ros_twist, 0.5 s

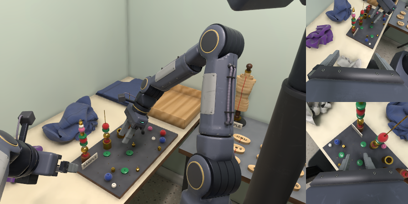R 419 -356 897, 36 35 -86, 71 -71 0, 41. L 441 -32 1028, 18 -63 -76, -96 -27 0, 110. Camera 35 284 1489, 33 -80 -51, -91 -40 3

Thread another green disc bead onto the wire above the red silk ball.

right_twist: {linear: {x: -0.085, y: 0.102, z: -0.075}, angular: {x: -0.02, y: 0.01, z: 0.15}}
right_gripper: {position: 0.041}
left_twist: {linear: {x: 0.000, y: 0.000, z: 0.000}, angular: {x: 0.00, y: 0.00, z: 0.00}}
left_gripper: {position: 0.110}
